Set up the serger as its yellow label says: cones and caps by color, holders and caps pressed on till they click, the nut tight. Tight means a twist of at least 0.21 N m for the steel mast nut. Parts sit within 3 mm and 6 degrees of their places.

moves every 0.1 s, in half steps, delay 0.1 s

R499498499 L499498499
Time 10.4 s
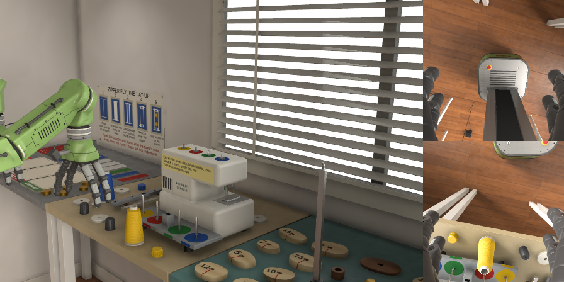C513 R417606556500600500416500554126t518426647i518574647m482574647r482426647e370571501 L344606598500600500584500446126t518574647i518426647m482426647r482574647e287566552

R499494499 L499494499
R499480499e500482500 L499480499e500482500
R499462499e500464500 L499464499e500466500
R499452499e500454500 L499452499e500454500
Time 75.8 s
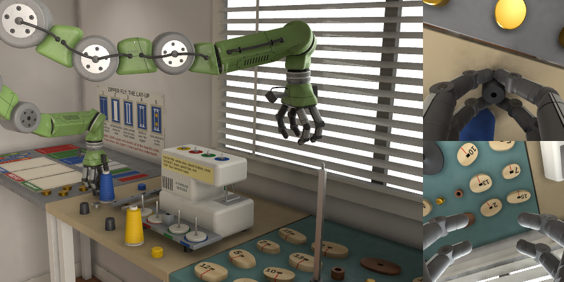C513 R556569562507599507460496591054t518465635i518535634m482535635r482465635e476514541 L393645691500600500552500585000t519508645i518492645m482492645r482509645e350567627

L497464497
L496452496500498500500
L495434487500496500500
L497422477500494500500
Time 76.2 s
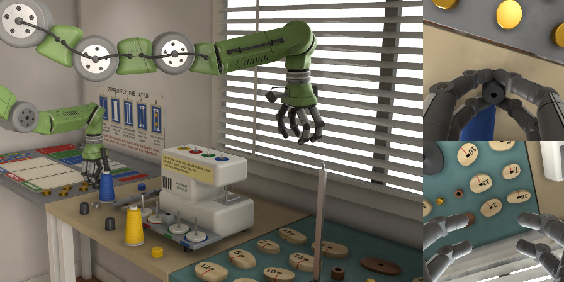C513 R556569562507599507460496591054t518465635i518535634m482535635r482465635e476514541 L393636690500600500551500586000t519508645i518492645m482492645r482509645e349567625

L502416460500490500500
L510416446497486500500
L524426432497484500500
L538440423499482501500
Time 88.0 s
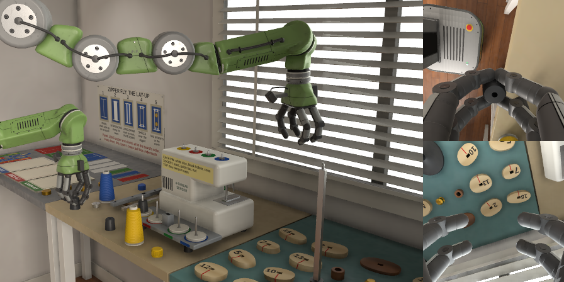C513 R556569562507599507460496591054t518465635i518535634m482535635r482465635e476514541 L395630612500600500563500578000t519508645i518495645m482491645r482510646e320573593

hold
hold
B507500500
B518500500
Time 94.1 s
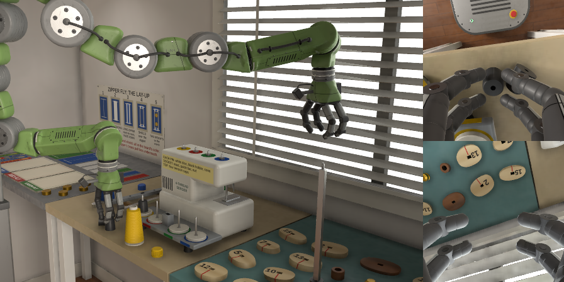C513 R576569580507599507460496591054t518465635i518535634m482535635r482465635e495514559 L422644611500600500444500583017t519516646i518483647m482483646r482517646e344579614

L497508500
hold
hold
hold
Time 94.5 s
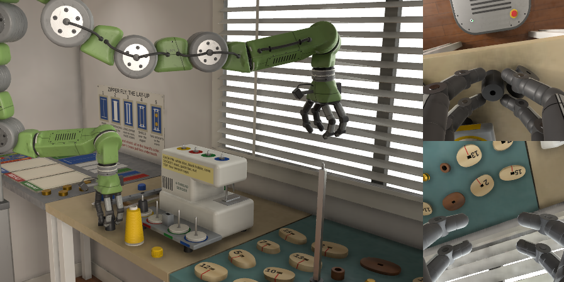C513 R576569580507599507460496591054t518465635i518535634m482535635r482465635e495514559 L422645611500600500444501583017t519516646i518483647m482483646r482517646e344579614

hold
hold
L499498501
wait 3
L497502500t500496500i500505500m500505500r500496500
L497504500501498501500
L497504500t500496500i500505500
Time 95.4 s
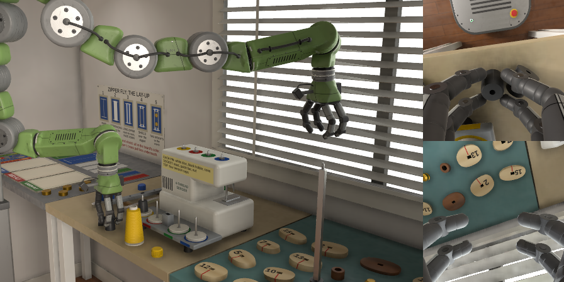C513 R576569580507599507460496591054t518465635i518535634m482535635r482465635e495514559 L421645611500600500443500582012t519514646i518486647m482486647r482515646e344579614

L499504499t500496500i500505500m500505500r500496500
Lt499500500i500502500m500501500r500499500
Lt500496499i500507498m500506498r500494498
L497496500t500493497i500512495m500511495r500489496
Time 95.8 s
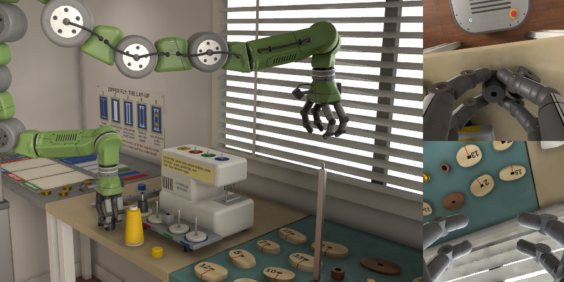C513 R576569580507599507460496591054t518465635i518535634m482535635r482465635e495514559 L422646611500600500443500582006t518511646i518490647m482489646r482512646e345579614

L497492500t500490496i500515493m500515493r500485494
L497484500i500512494m500512494
L497476500t500492497
L497462500500504500500i500511495
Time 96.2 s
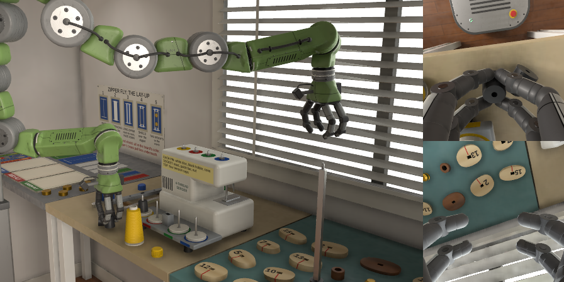C513 R576569580507599507460496591054t518465635i518535634m482535635r482465635e495514559 L422643611500600500443500582000t519508645i518493645m482492645r482509645e344579614

L494448500500510500500m500511496
L487434502500524500500t499492497i500512495
L482430505500538500500m500512495r500488495
L479440505500540500500
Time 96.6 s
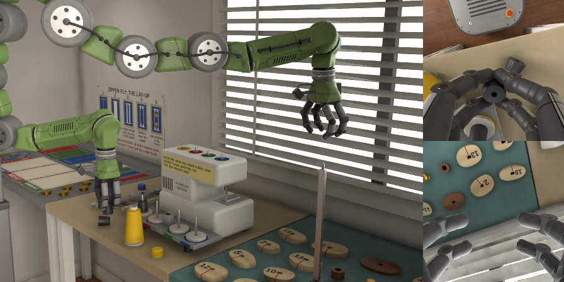C513 R576569580507599507460496591054t518465635i518535634m482535635r482465635e495514559 L420629612500600500458500591000t519508646i518493646m482493645r482509645e343577614

L479456508500536500500
L483472506501526501500
L490484504501516501500
Lt499494497i500511495m500510496r500489496
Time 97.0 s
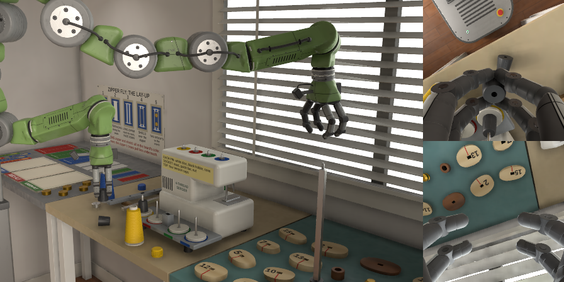C513 R575569580507599507460496591054t518465635i518535634m482535635r482465635e495514559 L416622613500600500477500597000t519508646i518493646m482493645r482509645e340575614

L497498500i500510495r500490496
hold
Li500509496m500509496r500491496
Lt500495498 B501500500
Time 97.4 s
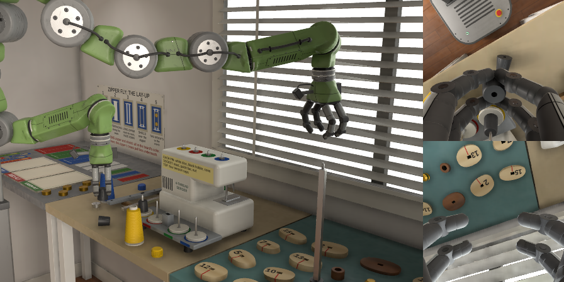C513 R576569580507599507460496591054t518465635i518535634m482535635r482465635e495514559 L417622613500600501478499598000t519508646i518493646m482493646r482509646e341575614

B507500500
B518500500
B530499499
Lm500508497r500492497 B539499499
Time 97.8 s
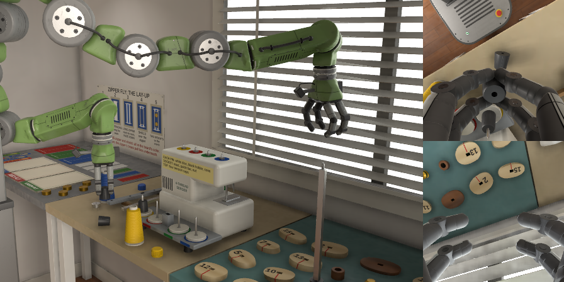C513 R579568583508599508460496591054t518465635i518535634m482535635r482465635e500514564 L420622617500600501478499598000t519508646i518493646m482493646r482509646e346575619

Lt499495498i500508497 B543499499
B543499499
Lt499496498i500507497m500507497r500493497 B538499499
Li500506497m500506497r500494497 B528499499
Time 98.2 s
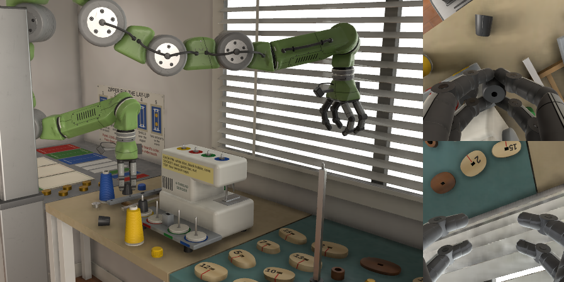C513 R596570597507600507460496592054t518465635i518535634m482535635r482465635e514514576 L437623631499600500478500598000t519508646i518493646m482493646r482509646e360575631

Lt499497499i500505498m500505498r500495498 B515500500
hold
Lt500495497i500509496m500508496r500491496
Lt500494497i500508496
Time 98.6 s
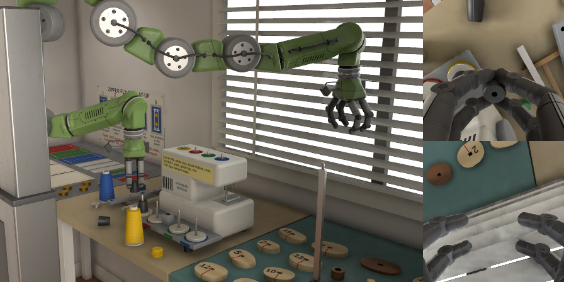C513 R597569598508599508459496591054t518465635i518535634m482535634r482465635e516514578 L438622632500600501478499598000t519509646i518493646m482492646r482509646e362575634

Lt500495498i500507497m500507497r500493497
Lt499494498i500510496m500510496r500490496
Lt499492497i500512495m500512495r500488495
Li500513494r500487494
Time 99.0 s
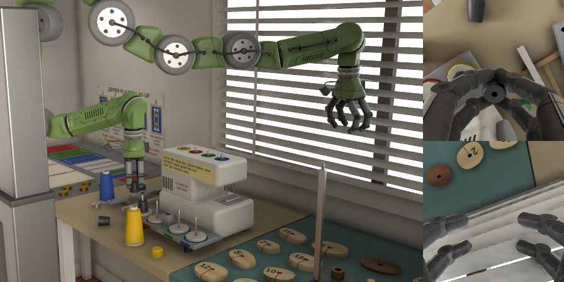C513 R597570599507599507460496591054t518465635i518535634m482535634r482465635e517514578 L438622632500600500478500598000t519508646i518493646m482493646r482509646e362575634

Lt499493497i500511495m500511495r500489495
Lt499495498i500509497m500508497r500491497
Lt499496498i500507497m500506497r500493497
L500496497500504500500t499497499i500505498m500505498r500495498
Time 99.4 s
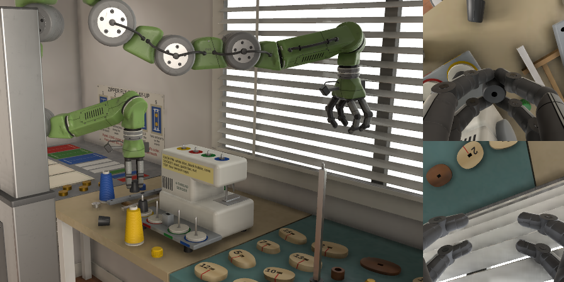C513 R597569598508599507460496592054t518465635i518535634m482535634r482465635e517514578 L438622632500600501478499598000t519508646i518493646m482493646r482509646e362575634

L504490487500512500500t499498499i500504498m500503498r500496498
L508482474500522500500i500503499m500502499r500497499
L513476463500534500500t500499499i500502499r500498499
L520472453500546500500t500497499i500504498m500504499r500496499
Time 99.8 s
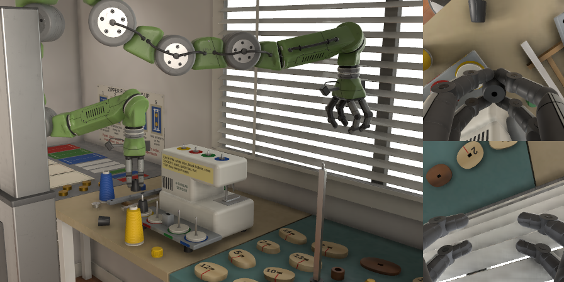C513 R597569598508599507460496592054t518465635i518535634m482535634r482465635e517514578 L440619627500600501494499600000t519509646i518492646m482492646r482510646e365574634

L528470441499556499500t500496499i500506498m500506498r500494498
L537474435499560499500t499493497i500510495m500510496r500490496
L544484437500562500500i500509496m500509496
L545492444500560500500t499496498i500507497m500506497r500493497
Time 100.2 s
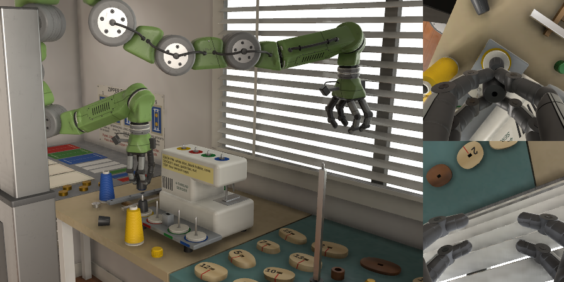C513 R597569598508599507460496592054t518465635i518535634m482535634r482465635e517514578 L448614614500600501538499593000t519508646i518493646m482493646r482509646e376571632

L543498458499552499500t499498499i500504498m500504498r500495498
L536506471497544500500i500503499m500503499r500497499
L526514481497534500500t499498499m500503499
L517516488499524499500t500497499i500505498m500505498r500496498
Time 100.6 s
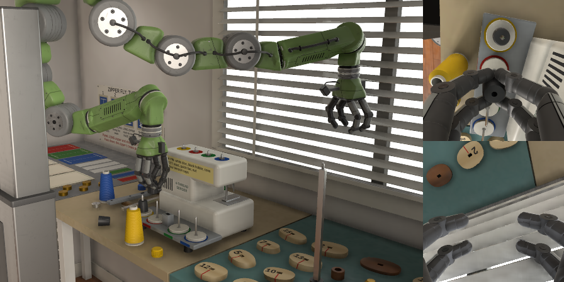C513 R597569598508599507460496592054t518465635i518535634m482535634r482465635e516514578 L457615606499600500567500574000t519508646i518492646m482492646r482509646e385570629

Rm500500499 L510514495499516499500r500495498
L504508498499510499500m500505498
Lr500496498
Lt499498499i500504498m500503498
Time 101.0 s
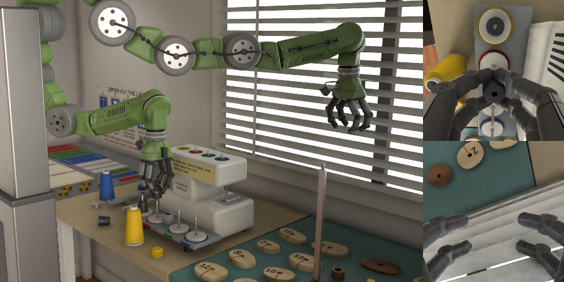C513 R597569598508599507460496592054t518465635i518535634m482534634r482465635e516514578 L459618606500600500573500568000t519508646i518492646m482492646r482509646e386570628

Li500503499m500503499r500497499
L497500500
Rm500500501 Lt499495498i500507497m500507497r500493497
L496502502i500509496m500508497r500491497
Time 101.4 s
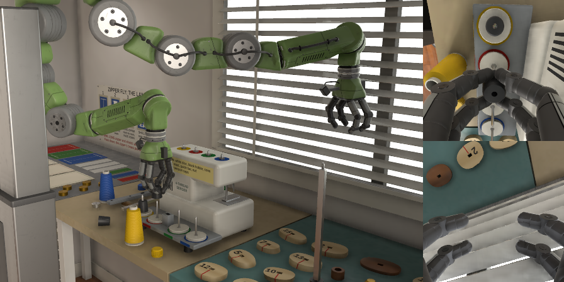C513 R597569598508599507460496592054t518465635i518535634m482534634r482465635e516514578 L459618606500600500573500569000t519508646i518492646m482492646r482509646e386570628

L496508502503500500500i500508496r500492497
L497512500i500507497m500506497r500494497
L497516500t500497499i500505498m500505498r500495498
L497522500t500498499i500504499m500503499r500496499
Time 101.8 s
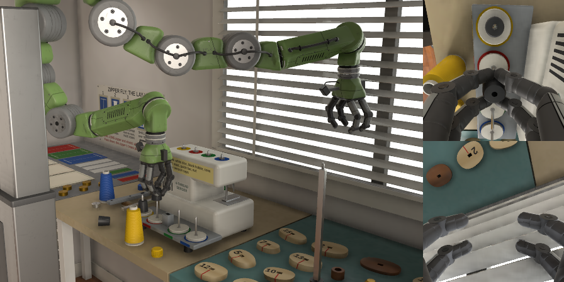C513 R597569598508599507460496592054t518465635i518535634m482534634r482465635e517514578 L459620606500600501573499568000t519508646i518493646m482493646r482509646e386571628

L497528500
L496530502t499498499i500504499r500496499
L496528502i500503498m500502499r500497498
Rm500501500 L496528502t499499500i500502499r500498499
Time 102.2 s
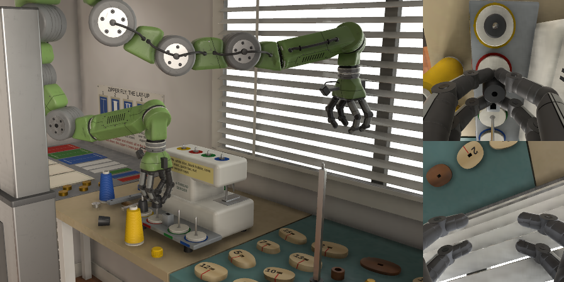C513 R597569598508599507460496592054t518465635i518535634m482535634r482465635e516514578 L459627606500600501573500568000t519509646i518493646m482492646r482509646e385573628

L496528502m500501499
L496526502t500498499i500503499m500503499r500497499
L496526502t500497499i500505498m500504499r500496499
L496524502
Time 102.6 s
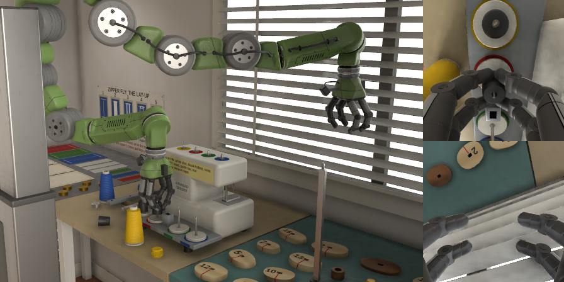C513 R597569598508599507460496592054t518465635i518535634m482535634r482465635e517514578 L459631605500600501573499569000t519508646i518492646m482492646r482509646e385574629

L494526503t499496498i500508497m500508497r500493498
L494526503t499494497i500509496m500509496r500491496
Rm500499500 L494522503t499495498m500508497r500492497
L494518503t499495498i500510496m500510496r500491496
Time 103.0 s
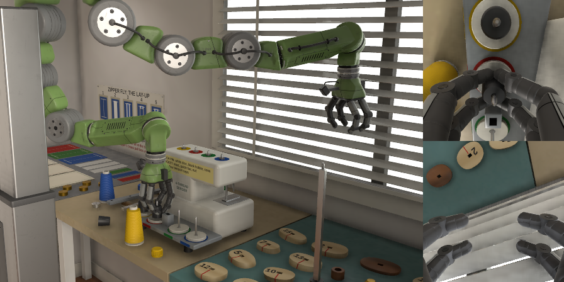C513 R597569598508599507460496592054t518465635i518535634m482535634r482465635e517514578 L459634605500600501573499569000t519507645i518493646m482492646r482509646e385575629

Lt499493497i500513495m500512495r500488495
L494512503i500513494m500513494r500487494
Lt499492496i500514494
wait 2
L496508502t499495497i500511495m500511495r500489495
L496504502t499505500i500499499m500499499r500501499
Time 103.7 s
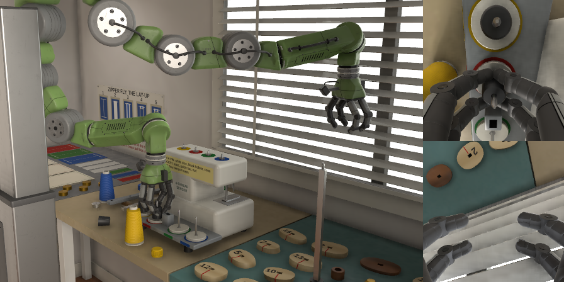C513 R597569598508599507460496592054t518465635i518535634m482534634r482465635e517514578 L459635605500600501573499569000t519507645i518493645m482493645r482509645e385575629

L496502502t499518502i500483501m500483501r500516501
L496498502t499523502i500477501m500477501r500522501
L496496502t500520501i500475501m500475501r500523501
L497492500t500510500i500487500m500487500r500513500
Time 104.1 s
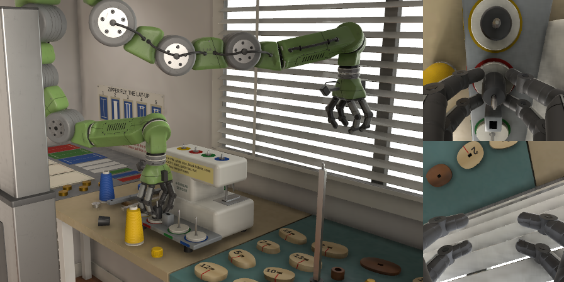C513 R597569598508599507460496592054t518465635i518535634m482534634r482465635e517514578 L459634606500600501573500569039t518528647i518474646m482473646r482527646e385575629

L497486500t500503500i500495500m500495500r500504500
L497478500
Rm500501499 L496464499501502499500t500499500m500501500
L492452500501508499500
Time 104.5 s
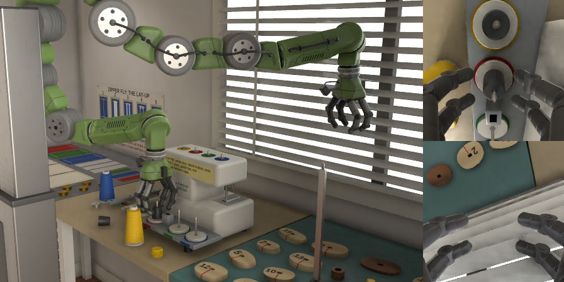C513 R597569598508599507460496592054t518465635i518535634m482534634r482465635e517514578 L459630605501600501573499568047t518531647i518468646m482468646r482531646e385574629

Rm500501500 L477446503500522500500i500501500
L466446507500540500500
L462458519501554499500
L463472531501564501500
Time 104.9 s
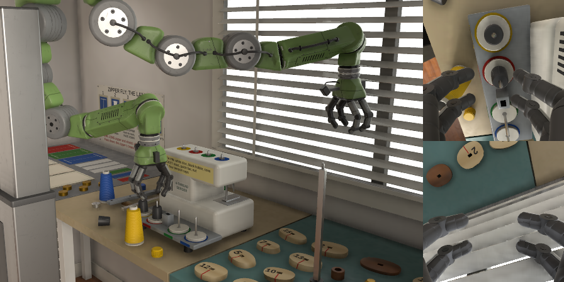C513 R597569598508599507460496592054t518465635i518535634m482535634r482465635e517514578 L453619608502600501589498546046t518531647i518469646m482469646r482531646e379571630

L463484542501572501500
L467492549501574501500
L469500553501576501500
L469504553501576501500
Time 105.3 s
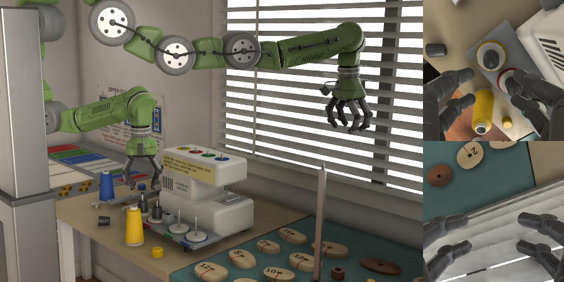C513 R597569598508599507460496592054t518465635i518535634m482535634r482465635e517514578 L446617618501600500600499492046t518531647i518469646m482469646r482531646e371568633

L467506552501576501500
L467510549501572501500
L471514545501566501500
Rm500499500 L476516537501558501500
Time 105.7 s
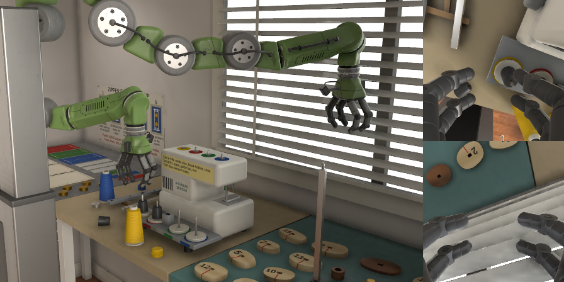C513 R597569598508599507460496592054t518465635i518535634m482535634r482465635e517514578 L440619628501600500582500442046t518531647i518469646m482469646r482531646e363566634

L481514529501546501500
L485514522500536500500
L491510516500524500500
L493506510500514500500
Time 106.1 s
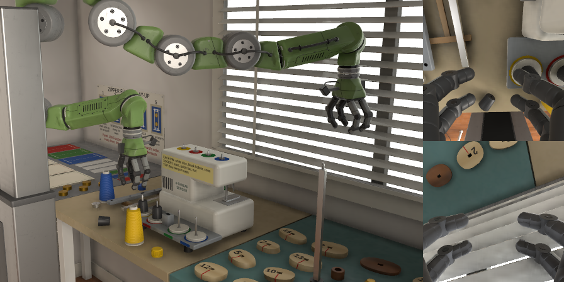C513 R597569598508599507460496592054t518465635i518535634m482535634r482465635e517514578 L437622634500600500562500422046t518531647i518469646m482469646r482531646e360565633

hold
hold
hold
B496500500
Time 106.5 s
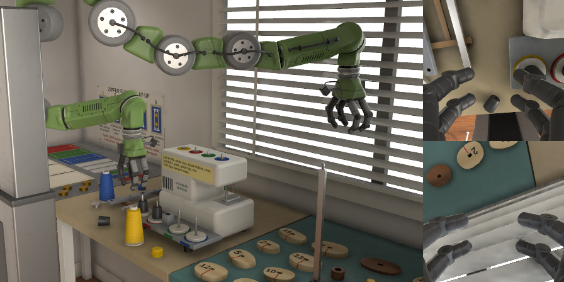C513 R597569598508599507460496592054t518465635i518535634m482534634r482465635e517514578 L437622634500600500560500420046t518531647i518469646m482469646r482531646e359565633

B484501500
B468501501
L489496495501500499500 B456501501
B454501501
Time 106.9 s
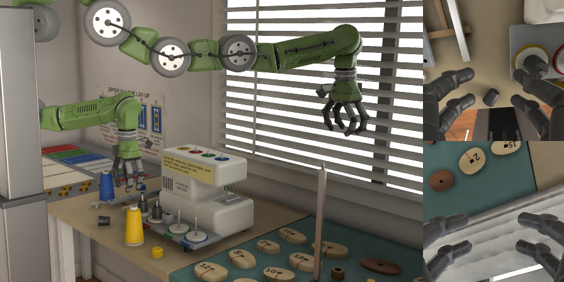C513 R590570592507600507460497591054t518465635i518535634m482534634r482465635e507514570 L429622627500600500561500420046t518531647i518469646m482469646r482531646e350565625

B461501500
B475501500
L512506511
hold
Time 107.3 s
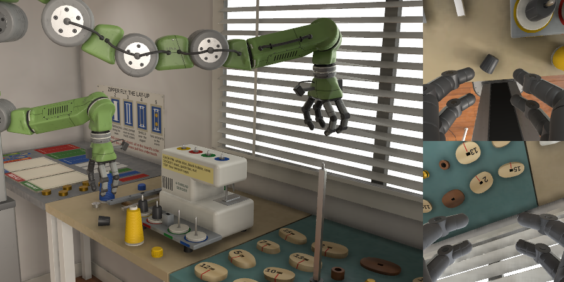C513 R576567580509599508460496591054t518465635i518535634m482534634r482465635e499513563 L417621616501600501561500420046t518531647i518469646m482469646r482531646e342565617

hold
hold
hold
hold
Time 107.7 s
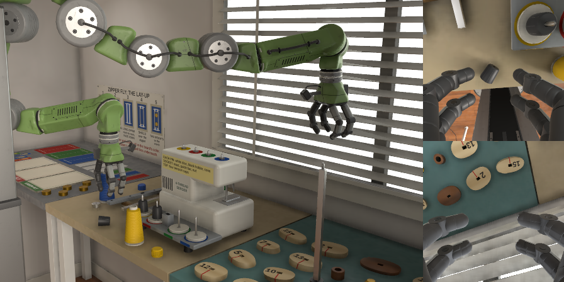C513 R582571585507600507460497591054t518465635i518535634m482534634r482465635e500514563 L421623620500600500561500421046t518531647i518469646m482469646r482531646e342565618

hold
hold
hold
hold
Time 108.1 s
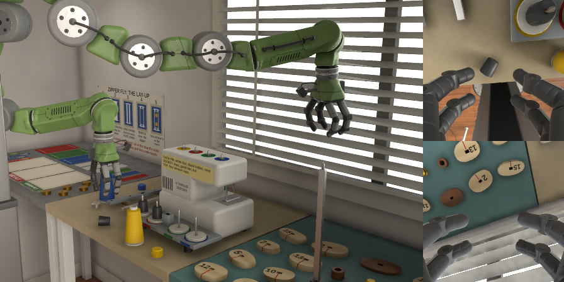C513 R579569583508599508460496592054t518465635i518535634m482534634r482465635e499514563 L419622618500600500561500420046t518531647i518469646m482469646r482531646e342565618

L502506504500508500500
L497512500500518500500
R491492495 L494518497500530500500
L499524499500538500500
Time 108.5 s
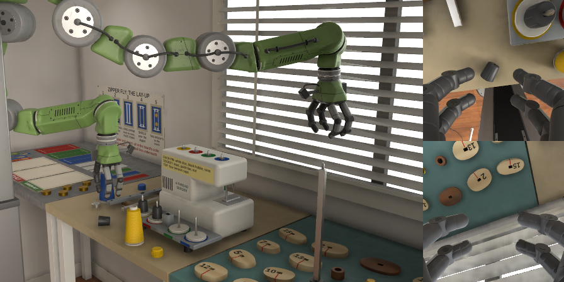C513 R580569584507599507460496591054t518465635i518535634m482534634r482465635e499514563 L420625619500600500550500413046t518531647i518469646m482469646r482531646e342566618

L501528501500542500500
L504530504499542499500
L502530504499536499500
L500528503500526500500
